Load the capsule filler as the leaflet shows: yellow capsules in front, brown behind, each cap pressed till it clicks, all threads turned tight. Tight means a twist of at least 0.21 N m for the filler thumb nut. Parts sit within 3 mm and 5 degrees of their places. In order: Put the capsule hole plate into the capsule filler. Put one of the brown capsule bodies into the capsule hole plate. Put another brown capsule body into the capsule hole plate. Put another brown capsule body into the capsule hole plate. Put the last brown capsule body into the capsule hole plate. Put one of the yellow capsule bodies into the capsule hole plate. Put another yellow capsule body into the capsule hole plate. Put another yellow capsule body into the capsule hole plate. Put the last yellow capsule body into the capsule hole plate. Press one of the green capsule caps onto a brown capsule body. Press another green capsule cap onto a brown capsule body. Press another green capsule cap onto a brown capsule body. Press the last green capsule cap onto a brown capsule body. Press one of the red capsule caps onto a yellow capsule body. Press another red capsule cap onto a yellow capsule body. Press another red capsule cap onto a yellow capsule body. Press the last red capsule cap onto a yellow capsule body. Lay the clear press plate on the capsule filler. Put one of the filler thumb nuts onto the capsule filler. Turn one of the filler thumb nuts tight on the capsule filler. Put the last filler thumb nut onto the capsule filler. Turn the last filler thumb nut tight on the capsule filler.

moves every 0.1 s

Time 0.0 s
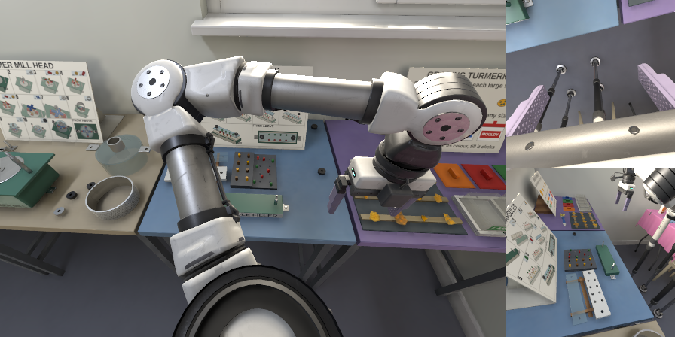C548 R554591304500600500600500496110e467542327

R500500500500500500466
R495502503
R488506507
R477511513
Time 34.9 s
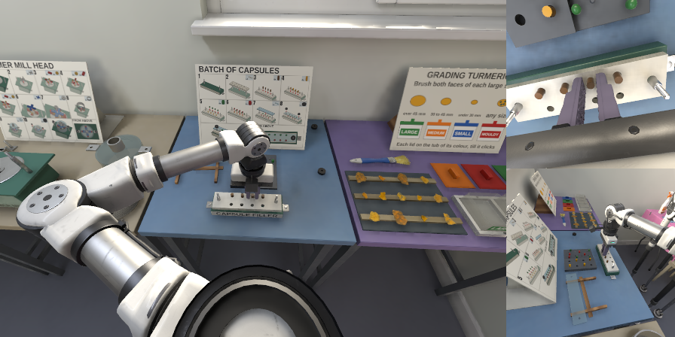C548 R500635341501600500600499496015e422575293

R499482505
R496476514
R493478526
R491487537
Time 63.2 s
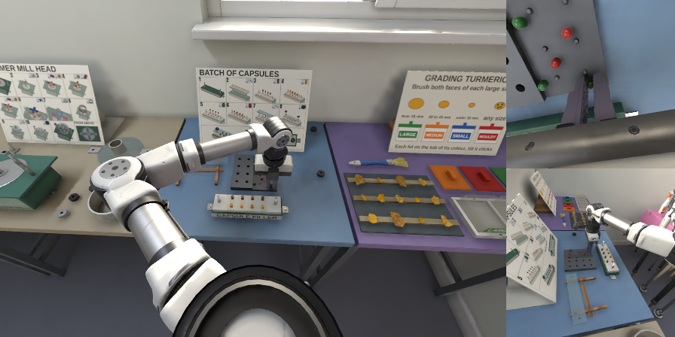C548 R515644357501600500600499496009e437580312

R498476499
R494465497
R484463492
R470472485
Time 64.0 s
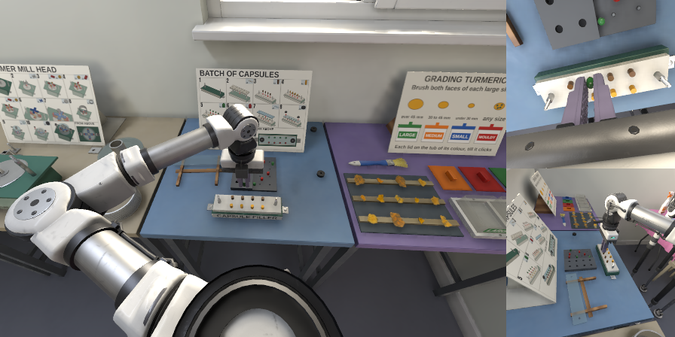C548 R491628345501600501600499496009e421574291

R466513484
R481517491
R493514497
R499507499
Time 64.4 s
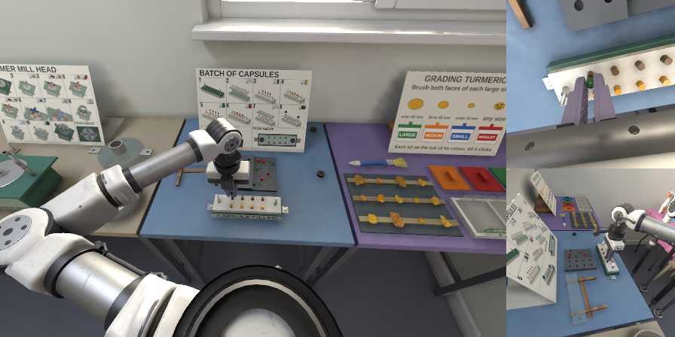C548 R483634342501600500600499496009e416576281

hold
R500500500
hold
R500501500
R500503500
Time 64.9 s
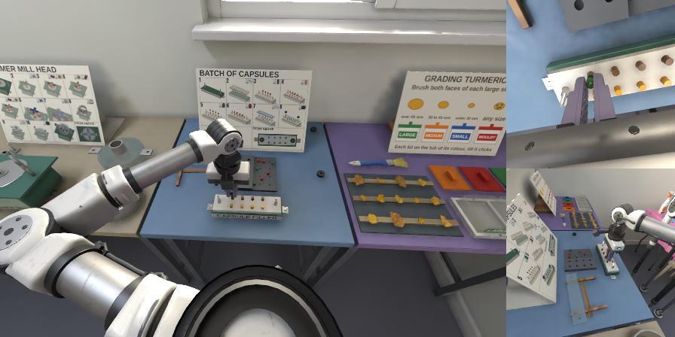C548 R484635342501600500600499496009e417577281

R500506500
R500508500
R500506500
hold
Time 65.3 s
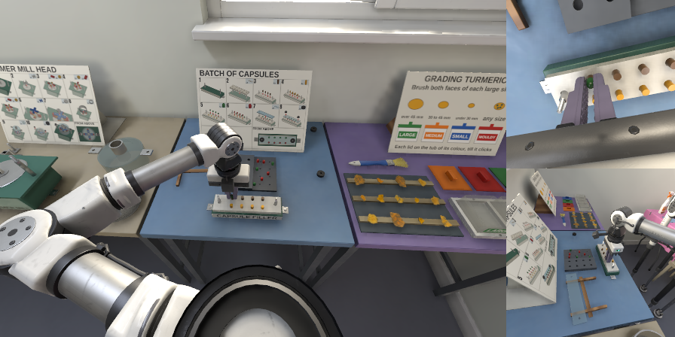C548 R484637342501600500600499496009e417578281

hold
R500500500
hold
R500502500
R500505500
R500507500
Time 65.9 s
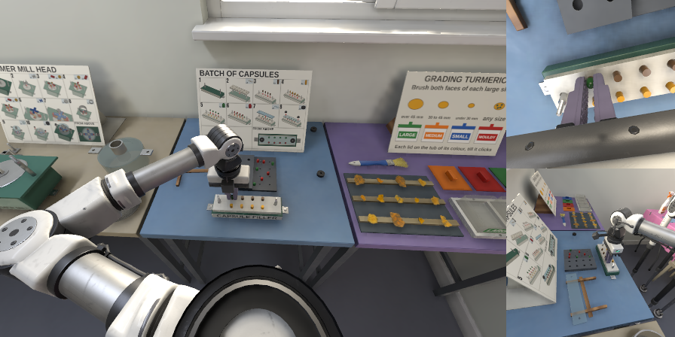C548 R484639342501600500600499496009e417578281

R500508500
R500508500
hold
hold
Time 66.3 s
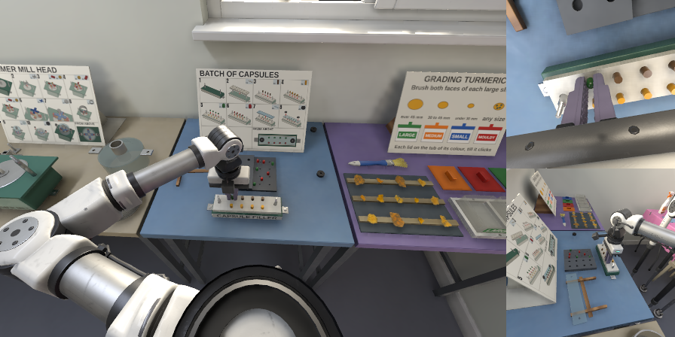C548 R484639342501600501600499496009e417579281

hold
R500503499
R500500499499500500506
R500499500
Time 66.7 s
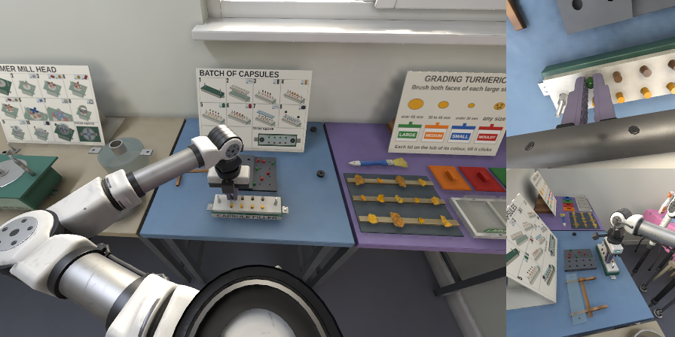C548 R484639341501600500600499496009e417578281

hold
hold
hold
hold
R500499500
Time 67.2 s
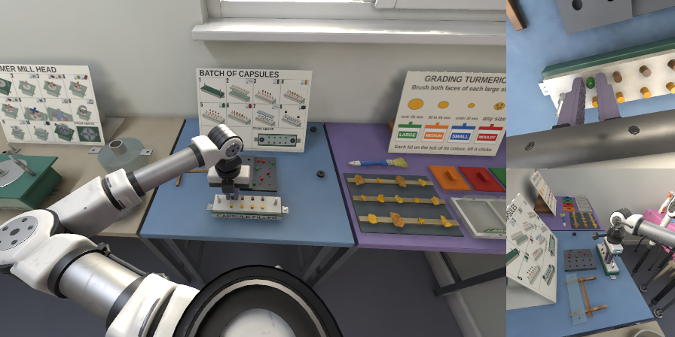C548 R484639342501600500600499496015e417578281

R500491500
R502482503
R513478515
R524479528
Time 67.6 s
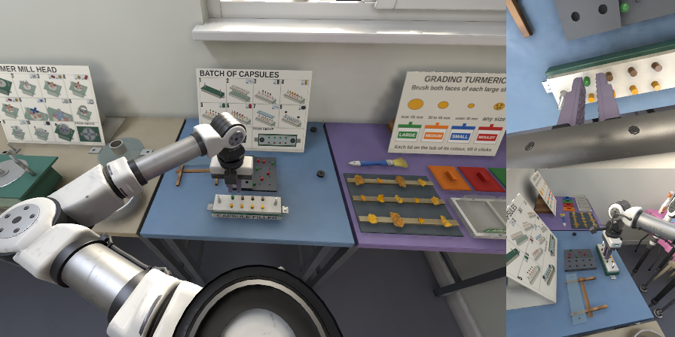C548 R487631346501600500600499496015e418575285

R532487538
R535495542e529500548
R537499544
R537500544
